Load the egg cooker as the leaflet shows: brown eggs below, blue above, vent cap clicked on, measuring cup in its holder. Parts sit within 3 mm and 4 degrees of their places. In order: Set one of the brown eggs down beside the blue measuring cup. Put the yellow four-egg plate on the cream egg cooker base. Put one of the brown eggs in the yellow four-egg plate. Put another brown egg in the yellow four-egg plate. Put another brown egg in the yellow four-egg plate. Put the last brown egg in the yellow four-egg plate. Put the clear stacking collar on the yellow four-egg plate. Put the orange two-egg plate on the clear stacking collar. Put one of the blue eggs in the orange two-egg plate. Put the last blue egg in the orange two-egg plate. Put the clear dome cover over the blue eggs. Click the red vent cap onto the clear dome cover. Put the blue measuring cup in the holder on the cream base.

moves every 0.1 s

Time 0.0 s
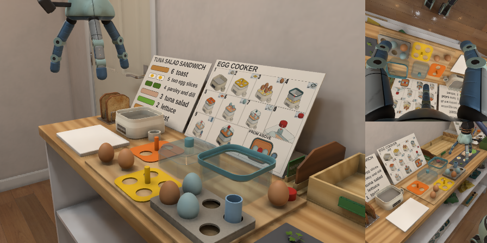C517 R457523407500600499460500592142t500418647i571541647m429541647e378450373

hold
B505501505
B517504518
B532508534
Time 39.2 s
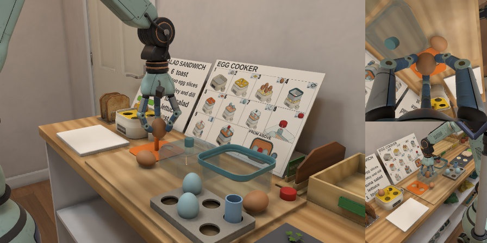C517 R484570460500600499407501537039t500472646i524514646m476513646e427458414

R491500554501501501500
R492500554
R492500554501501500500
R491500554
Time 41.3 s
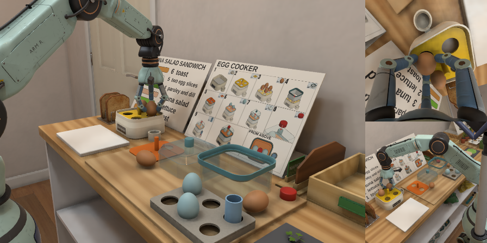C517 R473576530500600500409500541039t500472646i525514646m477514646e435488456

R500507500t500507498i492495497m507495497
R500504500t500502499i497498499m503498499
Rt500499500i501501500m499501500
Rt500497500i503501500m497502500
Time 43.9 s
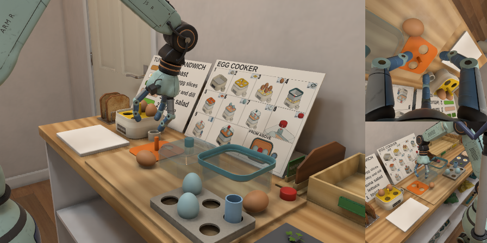C517 R480569464466594508437471572064t500460646i534520646m465520646e438464420

R506517452497508509500
R505523459497509509500
R503523475497507507500
R502519490498504504500
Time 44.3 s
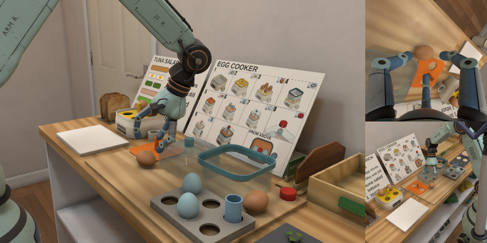C517 R481578450456590509449467579064t500460646i534520646m465520646e445467416

R501511498
R500503500
hold
hold
hold
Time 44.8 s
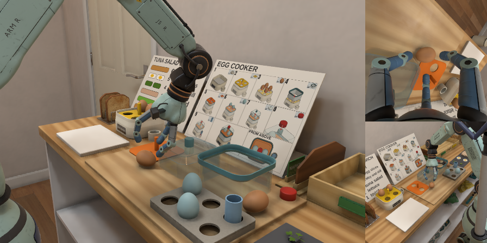C517 R481580449456589509450467580064t500460646i534520646m465520646e447469417

R498504500500502501500
R495508500500504501500
R492515501500504500500
R490520502500504500500
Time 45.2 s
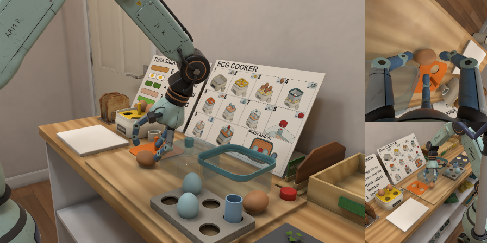C517 R479583450456589511454467582064t500460646i534520646m465520646e448469417

R490519502
R492515502
R495509501
hold
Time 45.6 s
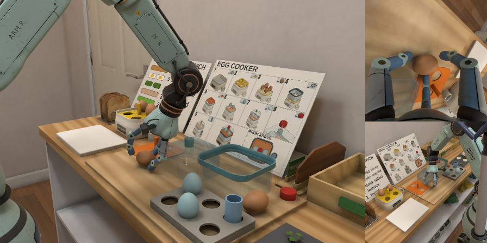C517 R476590450456589512455467583064t500460646i534520646m465520646e449471419

R500500500
Rt500505500i496498500m504498500
hold
Rt500505500i496498500m504498500
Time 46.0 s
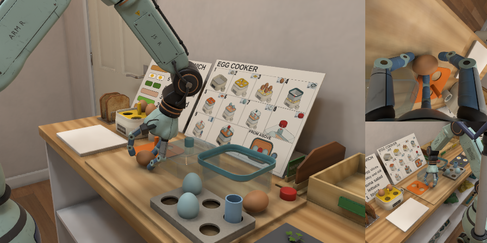C517 R476590450456589512455467583057t500465646i531518646m468519646e449471419

Rt500505500i496498500m504498500
Rt500504500i496497500m504498500
Rt500505500i496497500m504498500
Rt500504500i496498500m504498500
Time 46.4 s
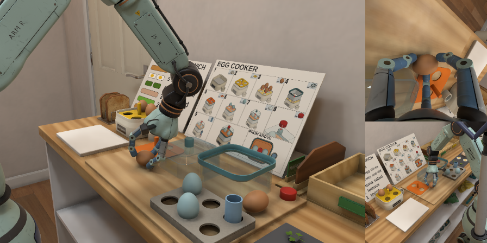C517 R476590450456589512455467583047t500470647i527516646m472517646e449471419

Rt500502500i496498500m504497500
Rt500502499i497498499m503498499
Rt500506498i492495497m508495497
Rt500511496i487492494m513492494
Ri486493495m514492495
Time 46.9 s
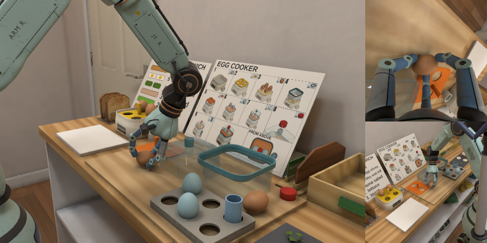C517 R476590450456589512455467583044t500471646i526514646m473516646e449471419

Rm513492495
hold
Ri487494495
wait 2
R502493499
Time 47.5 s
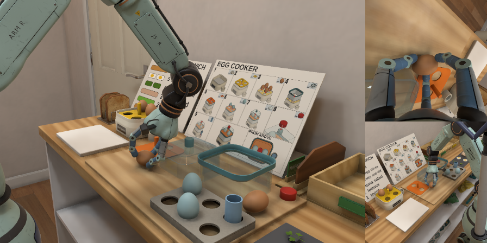C517 R476590450456589512455467583043t500471646i526514646m473515646e449471419

R505484498
R509472496
R510463494499501500500
R500469490497503500500
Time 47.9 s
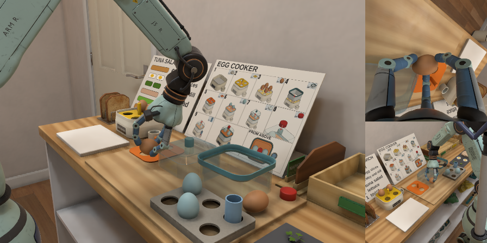C517 R479579449456589512456467584043t500471646i525514646m473515646e445467416

R487480487495507499500
R474490483492511499500
R466496478490513498500
R469498475489515498500
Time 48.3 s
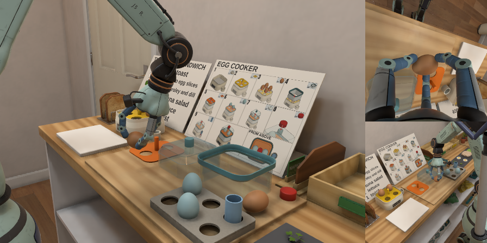C517 R469573441460591508469478592043t500471646i525514646m473515646e433459411

R478498474489515498500
R490498472489515498500
R501497470489516497500
R512497468490516497500
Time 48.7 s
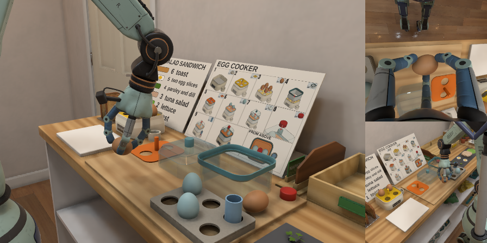C517 R464572428465594502492495599043t500471646i525514646m473515646e425455406

R521497466490515497500
R529497465490516496500
R532496465490516496500
R533496465490516496500
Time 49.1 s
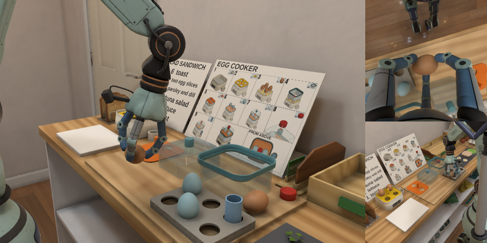C517 R475571413470595497516508598043t500471646i525514646m473515646e428456403

R534496465490516495500
R534496464491516494500
R534497464491516494500
R534498465491516494500
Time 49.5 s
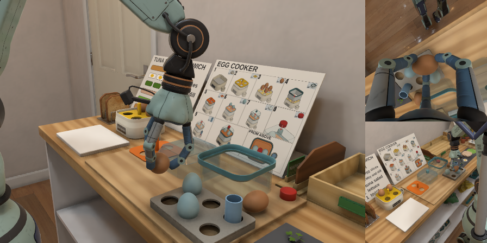C517 R490569397476597491541519589043t500471646i525514646m473515646e435458401

R534499465491516494500
R534500464492516493500
R533501465492516493500
R532502466492516493500
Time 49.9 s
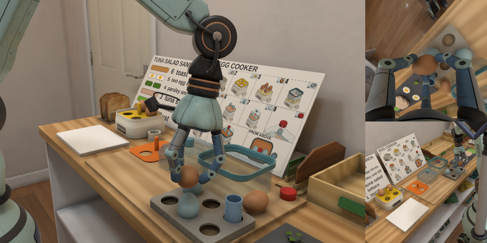C517 R504569381481597484564524573043t500471646i525514646m473515646e443462397

R530506469493516493500
R521519479493515492500
R510530490494514493500
R503527498496510494500
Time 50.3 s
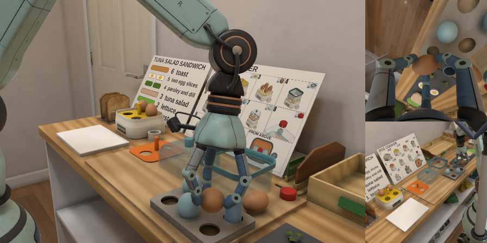C517 R513577372487597479581523554043t500471646i525514646m473515646e451467394

R501519500497507496500
R500509500
hold
R500500501500500499500
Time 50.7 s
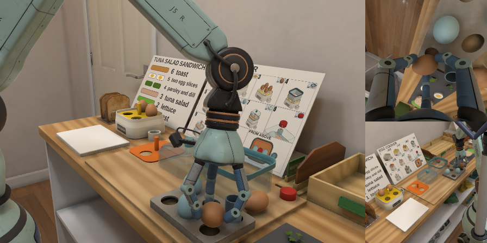C517 R514582372488597477585522548043t500471646i525514646m473515646e453468395

hold
hold
hold
R498504502500500501500
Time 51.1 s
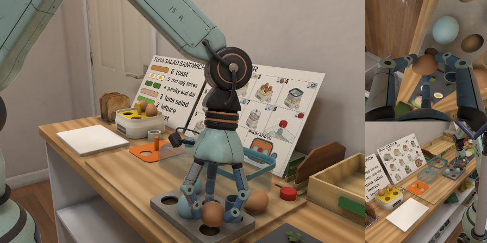C517 R514582372489597477585521548043t500471646i525514646m473515646e452468395

R496508504
R497509503
R499508501
R500508500
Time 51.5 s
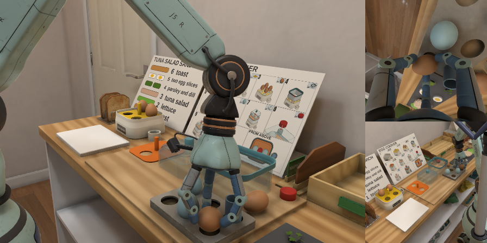C517 R513585373488597477585522548043t500471646i525514646m473515646e454469395

R500507500t500508498i490496497m510494497
R500504500t500503499i497498499m503498499
Rt500499500i501500500m499500500
Rt500497500i503501500m497501500
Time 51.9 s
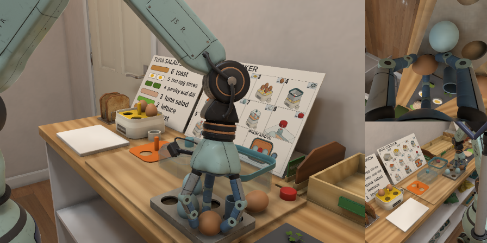C517 R513587373488597477585522548046t500470646i526515646m472516646e455470395

Rt500496500i503502500m497502500
hold
Rt500497500i502502500m499501500
hold
Ri502501500
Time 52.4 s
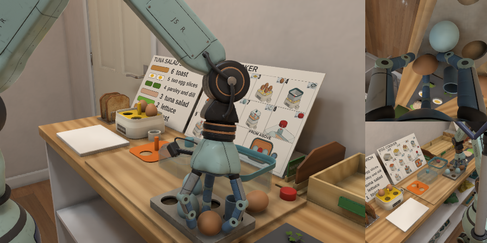C517 R513587373488597477585522548054t500465646i530517646m469518646e455470395

Ri502501500
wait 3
R500500500502501500500
R500500499505501499500
R499500498509502497500
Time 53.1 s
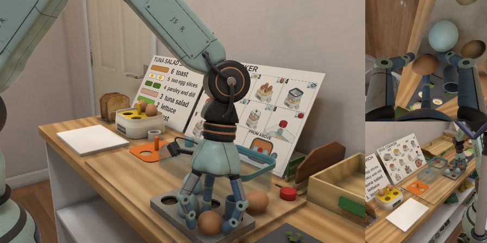C517 R513587373489597480585520548055t500465646i531517646m469518646e455470394

R499499497512503495500
R500498496514503494500t500499500
R499498496515503494500
R499499496516503495500m499500500
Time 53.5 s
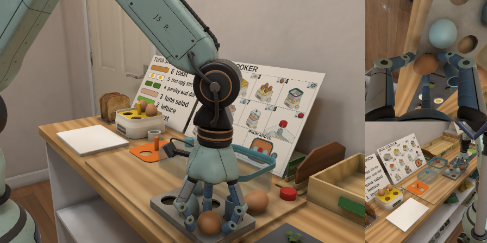C517 R512587372496600500588503547055t500464646i531517646m469518646e452467389

R499499496516503495500
R500500495516503495500
R500500496516503495500
R500500496516503495500
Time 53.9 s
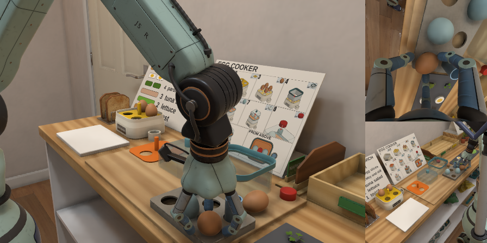C517 R513587371504597525590486541056t500464646i531517646m469518646e451468382

R499500496516503495500
R499501496516503495500
R500501497515502496500
R500500498511502497500
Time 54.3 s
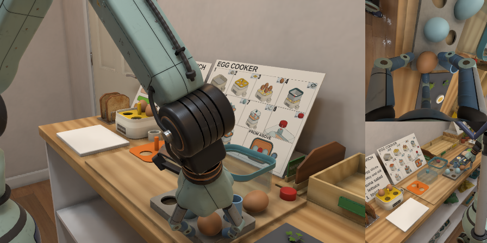C517 R513587371512588546590471532056t500464646i531517646m469518646e453470374

R500500498506501498500
hold
R500500500501500500500
hold
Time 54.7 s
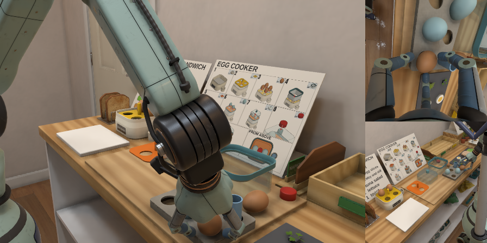C517 R513586370514585551590467530056t500464646i531517646m469518646e454471372

hold
hold
hold
R500501501500502500500
R499501502500504500500
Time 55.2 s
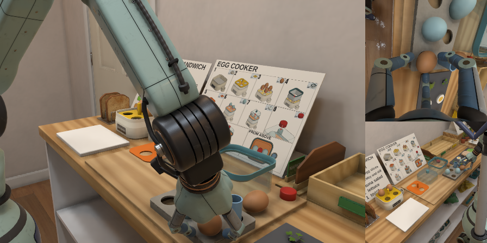C517 R513587371515585551590467528056t500464646i531517646m469518646e454471372

R499500502500505500500
R499500502500505500500
R500501502500505500500
R500500502500504500500
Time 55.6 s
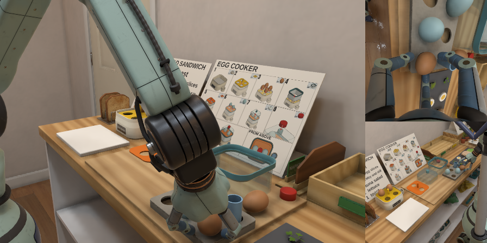C517 R513587371519585550592467521056t500464646i531517646m469518646e452470373

R500500501
R500500500500501500500
hold
Rt500499500i496498500m504498500
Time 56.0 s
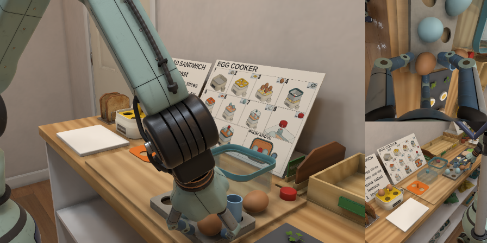C517 R513587372519585549593467519056t500464646i531517646m469518646e452470374

hold
Rm504498500
Ri497498500m504498500
Ri497498500m504498500
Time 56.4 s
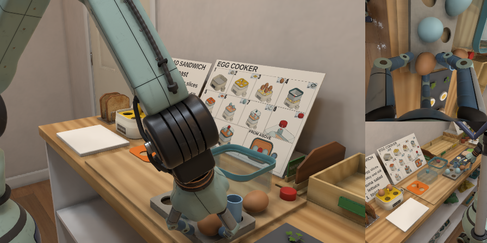C517 R513587372520585549592467520049t500463646i527515646m474515646e452470374

Ri497498500m504498500
Ri497498500m504498500
Ri496498500m500501500
Rt500502500i497499499m503498499
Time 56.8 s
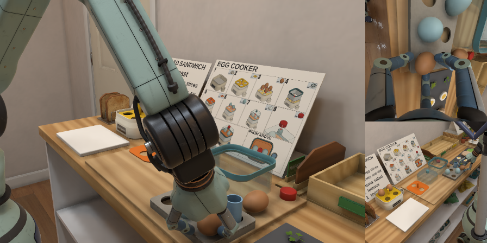C517 R513587372520585549592467519047t500463646i524514647m475514647e452470374

Rt500506499i493497498m507496497
Rt500509498i490495496m512493496
Rm511494496
Ri489495495
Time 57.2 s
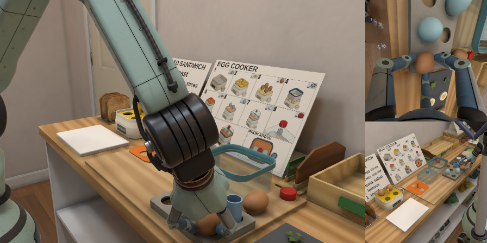C517 R513587372519585549592467520040t500469645i524513646m478512646e452469374

Rt500504499i490495496
hold
Rm510496496
hold
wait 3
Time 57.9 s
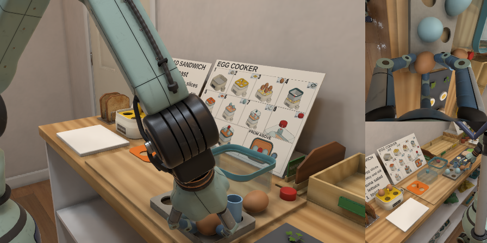C517 R513587372520585549592467519040t500469645i524513646m478512646e452469374

R500498500499500501500
R500496501497500502500
R501496502493500503500i490496496m510497496
R501498503489500506500
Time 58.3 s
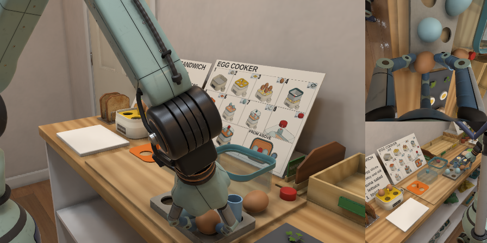C517 R513586372517588545593471521040t500468645i524512646m478512646e451468376

R502498503485500507500
R503498503484500508500
R502499504484500508500
R502499504483500508500
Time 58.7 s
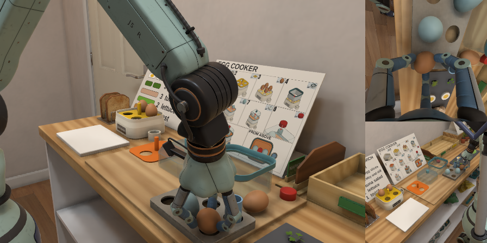C517 R513585372506597523596488526040t500468645i524512646m478512646e450467383

R502499504482501509500
R503500504483501509500i490497497
R502501504483500508500
R502501504483500508500
